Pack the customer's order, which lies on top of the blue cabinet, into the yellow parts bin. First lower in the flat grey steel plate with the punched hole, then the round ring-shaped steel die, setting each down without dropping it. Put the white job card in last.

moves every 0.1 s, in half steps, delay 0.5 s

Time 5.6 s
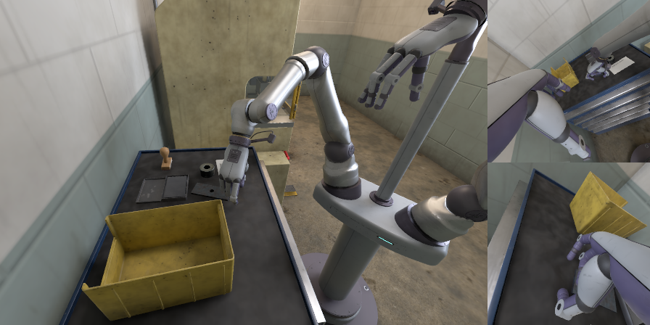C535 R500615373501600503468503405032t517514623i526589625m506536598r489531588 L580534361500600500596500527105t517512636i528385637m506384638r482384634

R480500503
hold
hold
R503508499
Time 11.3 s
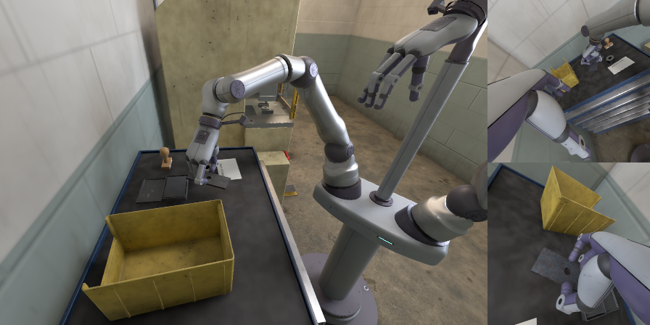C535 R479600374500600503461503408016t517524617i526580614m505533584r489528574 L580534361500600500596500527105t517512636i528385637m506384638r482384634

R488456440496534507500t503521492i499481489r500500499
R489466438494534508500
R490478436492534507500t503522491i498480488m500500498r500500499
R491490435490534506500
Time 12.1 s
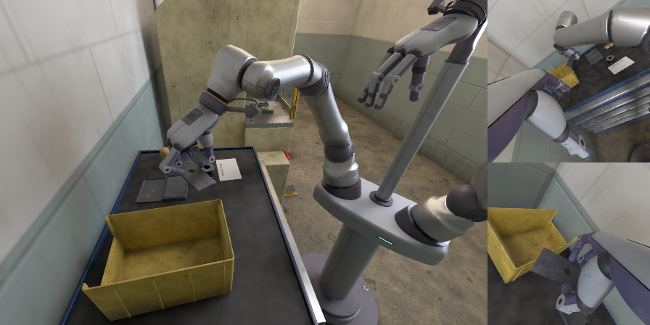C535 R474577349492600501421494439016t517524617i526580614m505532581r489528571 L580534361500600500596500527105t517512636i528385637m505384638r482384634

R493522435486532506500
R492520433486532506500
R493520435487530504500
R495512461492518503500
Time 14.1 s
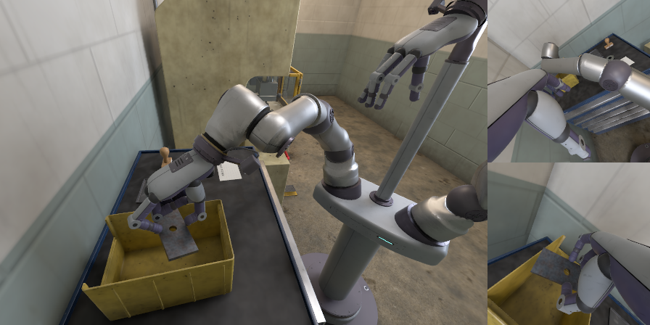C535 R472584315490598484412484455016t517524617i526580614m506532579r489528571 L580534361500600500596500527105t517512636i528385637m505384638r482384634

R499556502507496495500
R501552498511500497500
R498550499513504497500
R500548500514506498500
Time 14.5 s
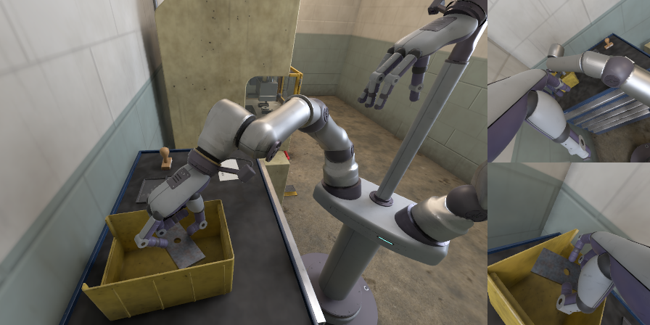C535 R473594315496599485419489443016t517524617i526580614m505532579r489528571 L580534361500600500596500527105t517512636i528385637m505384638r482384634

R500546500514506498500
R501536498512504499500
R500528500509504500500
R500520500507502499500
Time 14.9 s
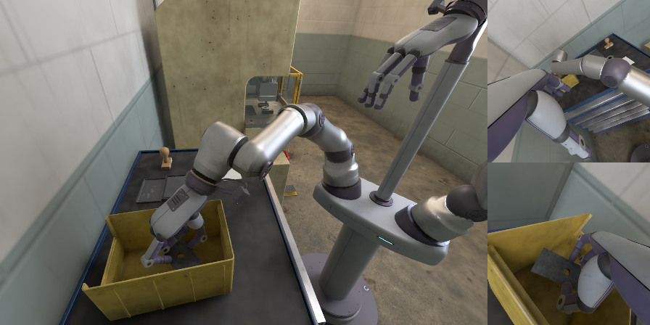C535 R472606315500600492419495441016t517524617i526580614m505532579r489528571 L580534361500600500596500527105t517512636i528385637m505384638r482384634

R501516498504502500500
R501512498t501512493i499489497
Rt500506497i499495503
Rt500505498i499496503
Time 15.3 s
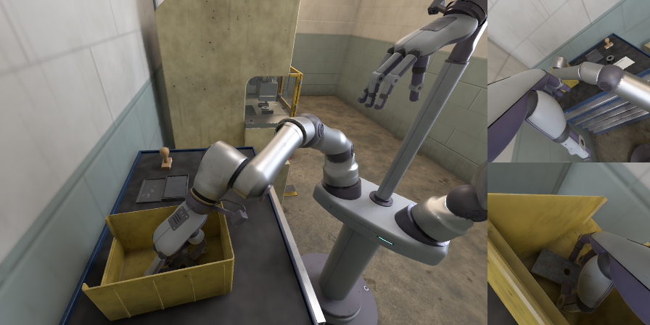C535 R472616316501600502417501444016t517524617i526580614m506532579r489528571 L580534361500600500596500527105t517512636i528385637m506384638r482384634

Rt500508497i499494500
Rt501510495i499491498
Rt501511494i499490496
Rt498496503i500504506m500500508r500500507
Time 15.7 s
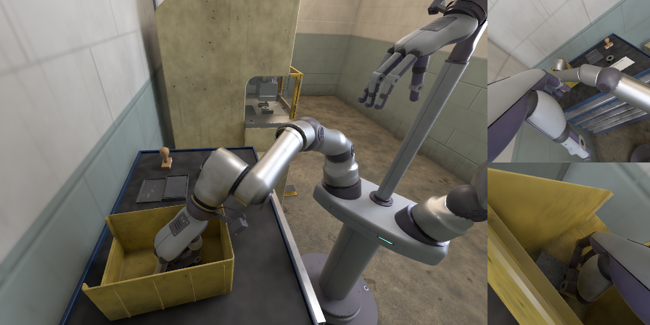C535 R472618315501600504416503445000t519546608i524558604m506532579r489528571 L580534361500600500596500527105t517512636i528385637m506384638r482384634

R500500500t498489504i501510505m500504518r500502516
R500494500t498484502i501516504
R500488500t500481502i502520502m500504510r500502510
R500480500499500502500t501484504i502523501m500502504
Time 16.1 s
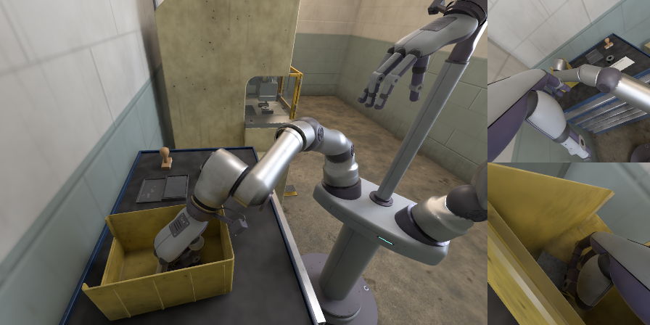C535 R472618315501600504416503445000t518547610i524557609m506532579r489528571 L580534361500600500596500527105t517512636i528385637m506384638r482384634

R500472500498500504500t501485508i502519510
R500468500t500489507i501509510m500500501
R501468498497500501500t500493505i500501507
R501470498
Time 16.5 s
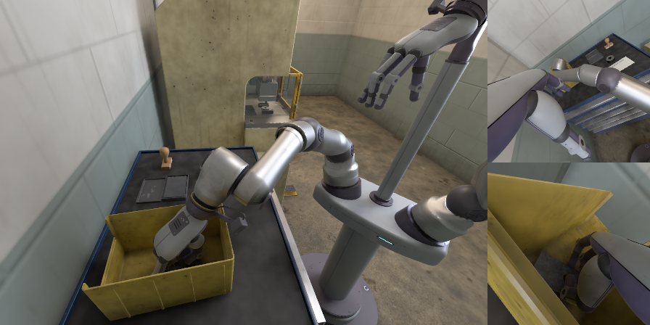C535 R472617315501600504416503445002t516534613i525569614m506535596r489530586 L580534361500600500596500527105t517512636i528385637m505384638r482384634

R500472500499500502500
R502488501499500502500
R501496503
hold
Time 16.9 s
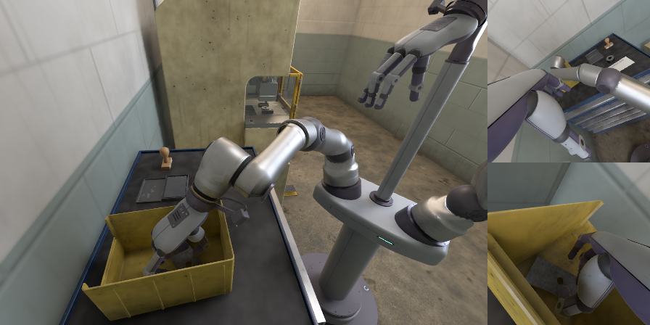C535 R472611315499600503416501445031t517516621i526590623m505537598r489530588 L580534361500600500596500527105t517512636i528385637m505384638r482384634

hold
hold
hold
hold
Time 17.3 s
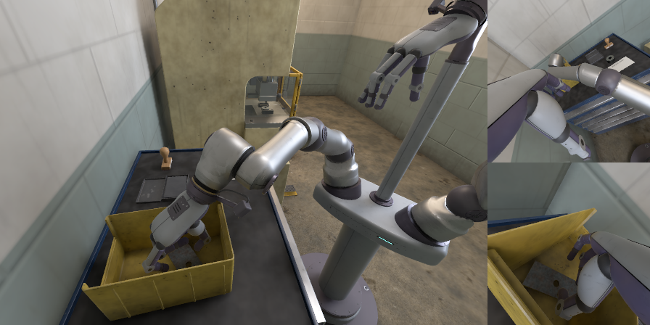C535 R473607315498600502416499445031t517514623i526588624m506536598r489530588 L580534361500600500596500527105t517512636i528385637m506384638r482384634

R504508502501500498500
R509516505502500496500
R511522506503500495500
R510526507503500495500
R506526505
R502522501
R501522498
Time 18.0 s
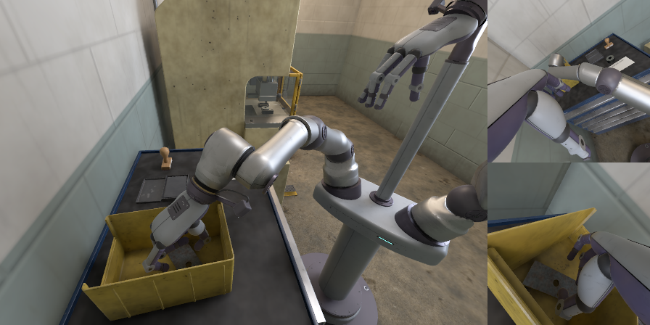C535 R473608316499600502416500445031t517514623i526588624m506536598r489530588 L580534361500600500596500527105t517512636i528385637m505384638r482384634

R500520500
R500510500
hold
R502506501
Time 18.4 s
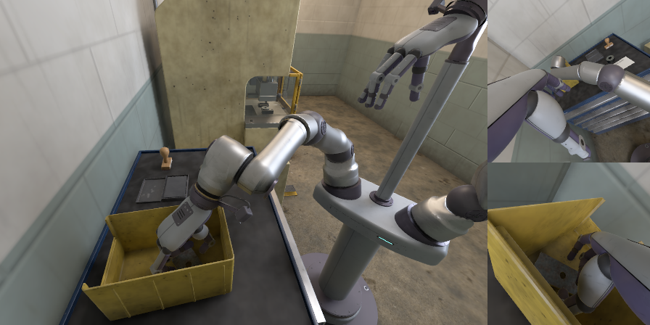C535 R475613317502600503416503445031t517514623i526588624m506536598r489530588 L580534361500600500596500527105t517512636i528385637m505384638r482384634

Ri500501501
R502506501501500498500
hold
R500506500
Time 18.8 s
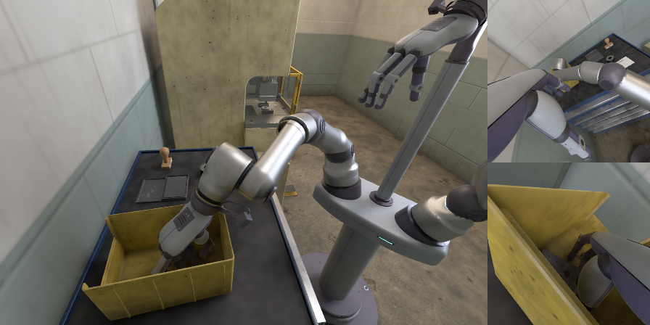C535 R475616317501600503416503445031t517514623i526587624m506536598r489530588 L580534361500600500596500527105t517512636i528385637m505384638r482384634

hold
Ri500501501
Rt500503495i500498495
R502514501t500506494i500496491
R502518501t500506495i500495492
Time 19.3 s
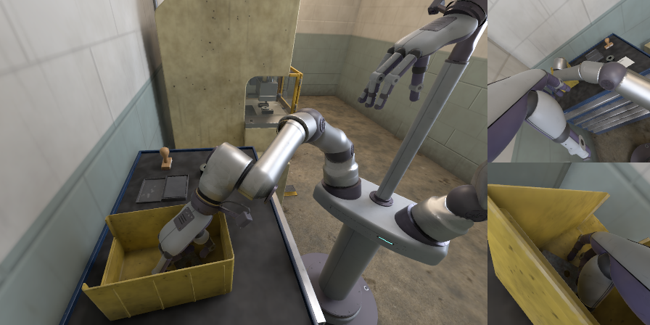C535 R475616317501600503416503445031t517514623i526588624m506536598r489530588 L580534361500600500596500527105t517512636i528385637m506384638r482384634

R499512502t500505497i500495495
R500506500t500500499i500495499
R500504500t500503499i500497499r500500499
Rm500499497r500500497
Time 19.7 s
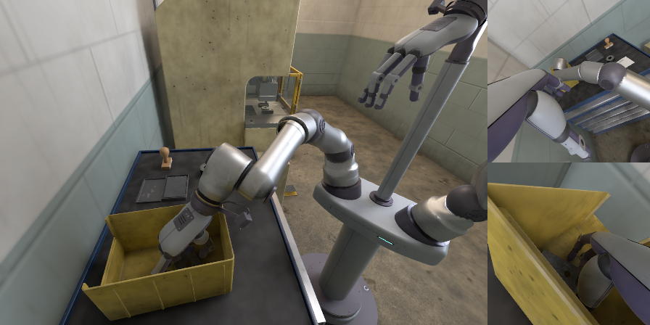C535 R475617317502600503416503445028t517517620i526586621m506536598r489530588 L580534361500600500596500527105t517512636i528385637m505384638r482384634

Rm500498496r500499496
Rt500503500
R500502500
R500500500
Rm500500498r500500498
R500498500
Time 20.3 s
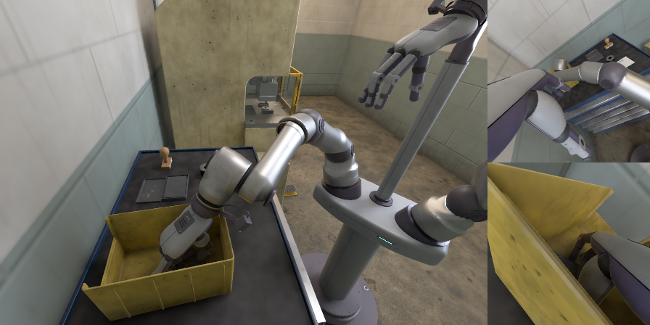C535 R475618317502600503416503445021t517521616i526582614m505536598r489530587 L580534361500600500596500527105t517512636i528385637m505384638r482384634

R500496500t500504499i500496499
hold
R500498500
R498498499t501505498i500497499
R498496499r500500499
R500496500t501506498i500496498m500499499
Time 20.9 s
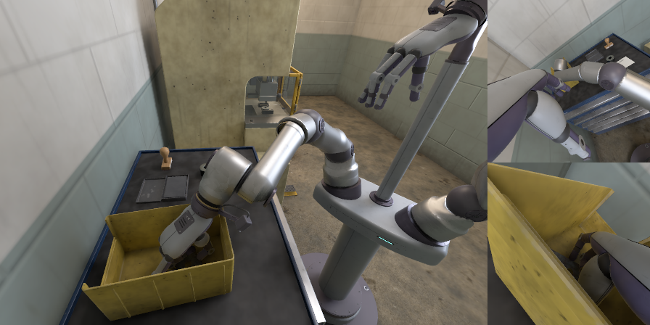C535 R475618317502600503416504445020t517522616i526582614m505535593r489529583 L580534361500600500596500527105t517512636i528385637m505384638r482384634

R502494501t500506498i500494498m500499498r500500498
R500494500
R500494500t500507498i499492497m500500498
hold
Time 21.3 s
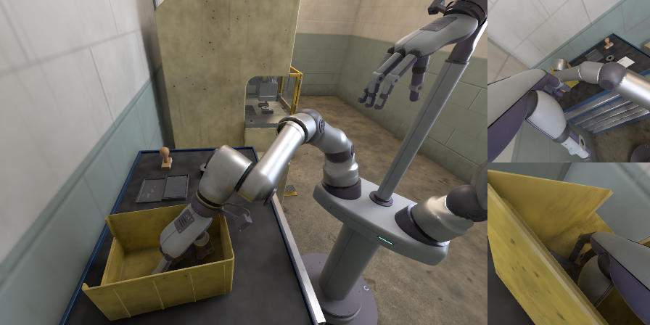C535 R475618317502600503416503445018t517522616i526580614m506535593r489529583 L580534361500600500596500527105t517512636i528385637m505384638r482384634

Rt500508497i499491496m500500498r500499498
hold
Rt500510497i499490495
R500494500
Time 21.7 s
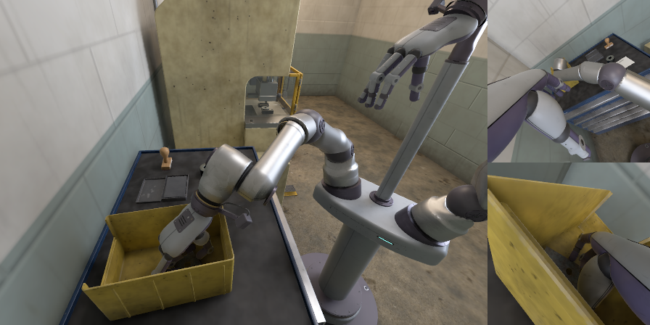C535 R475617317502600503416504445018t517523616i526581614m506534591r489529581 L580534361500600500596500527105t517512636i528385637m506384638r482384634

R500488500t501510497i499489495m500499498r500500499
R501482498
R501476498t501512496i499488494m500499498r500500498
R501468498
R501468498t501513496i499487493m500500499r500500498
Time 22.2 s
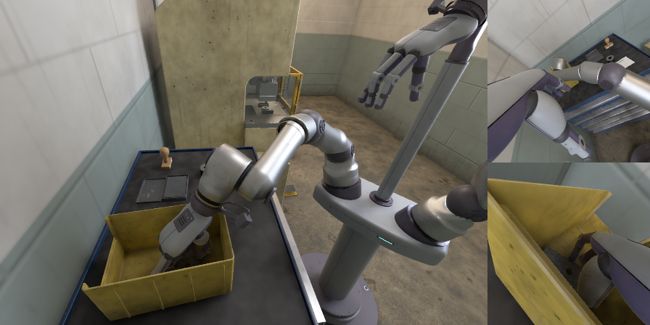C535 R475617317502600503416504445017t517523616i526581614m505534589r489528579 L580534361500600500596500527105t517512636i528385637m506384638r482384634

R501480498
Rt502514495i499486492m500500498r500500498
hold
Rt502515495i499485492
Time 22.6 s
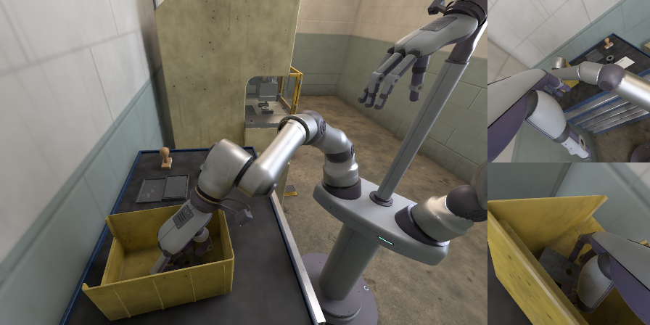C535 R475613317502600503416503445017t517523616i526580614m506533587r489529578 L580534361500600500596500527105t517512636i528385637m506384638r482384634

hold
R496494500499506502500t501517494i499484491m500500498r500500498
R494488499495512504500
R490484497493516505500
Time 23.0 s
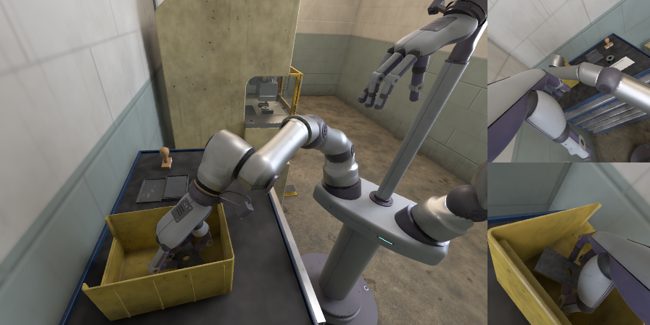C535 R475609316502600503416504445017t517523616i526580614m505533586r489529576 L580534361500600500596500527105t517512636i528385637m506384638r482384634

R488482496493520505500t502518493i499483490m500499498r500500499
R488482496495524506500
R488480496494524508500t502519493i499482490r500500499
R488480496492524507500
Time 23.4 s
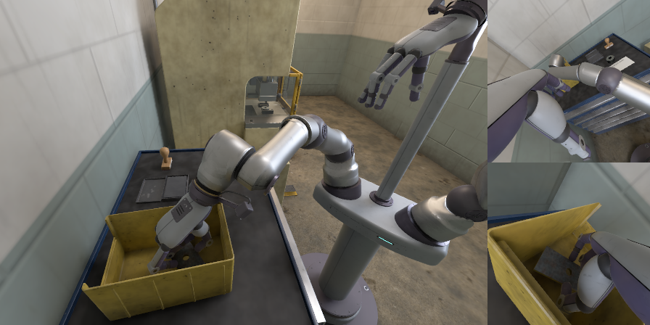C535 R475609316502600503415503447017t517523617i526580614m505533584r489529574 L580534361500600500596500527105t517512636i528385637m506384638r482384634

R488482496492524507500t502520492i499481489m500500499r500500499
R487478495493524510500
R488472496493520510500t502521491i498480488m500500498r500500499
R494462499497512510500
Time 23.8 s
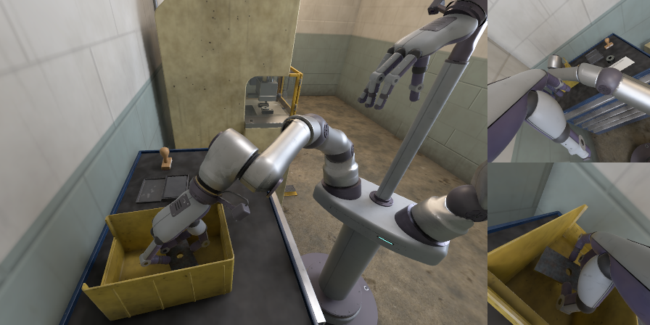C535 R472606316498600498408497460016t517523617i526580614m506532582r489529573 L580534361500600500596500527105t517512636i528385637m505384638r482384634

R498454499501502512500
R502452496501494512500
R502446501503492513500
R504448500503492513500
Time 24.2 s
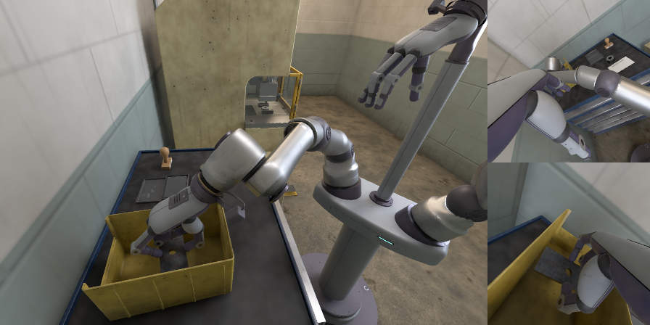C535 R469601314491599493403490478016t517523617i526580614m506532581r489529572 L580534361500600500596500527105t517512636i528385637m506384638r482384634

R504452500501492512500
R502468501501496507500
hold
hold
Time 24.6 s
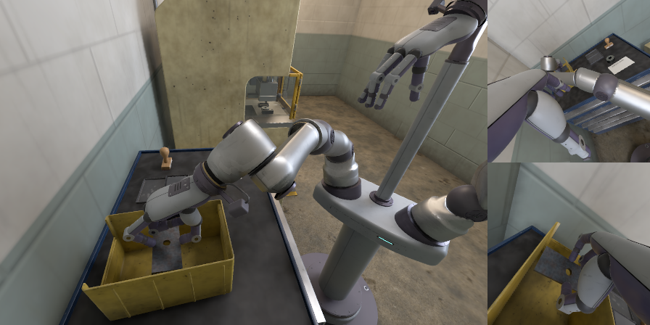C535 R468592314483598492403482481016t517524617i526580614m506532580r489528571 L580534361500600500596500527105t517512636i528385637m506384638r482384634

hold
R500512500499502497500
R498528499499504493500
R497546501497506487500
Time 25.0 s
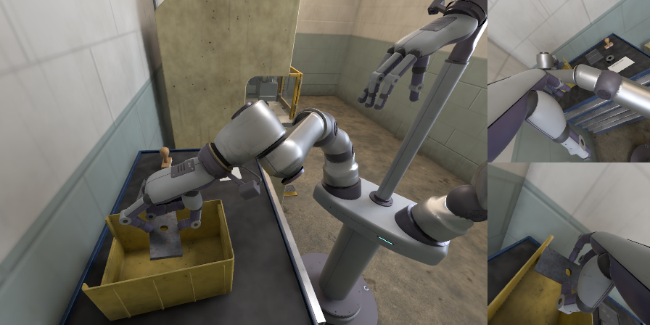C535 R468583314476597492406474477016t517523617i526580614m506532580r489528571 L580534361500600500596500527105t517512636i528385637m505384638r482384634

R497560501497508485500
R496562503498510486500
R499562502498508486500
R503558504500504487500
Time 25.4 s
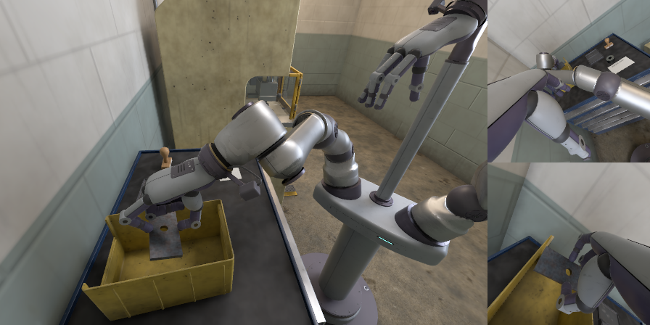C535 R468584314476597492406475477016t517523617i526580614m505532580r489528571 L580534361500600500596500527105t517512636i528385637m506384638r482384634

R504552505503500486500
R506554501503498486500
R506550501504498488500
R506540501503500490500
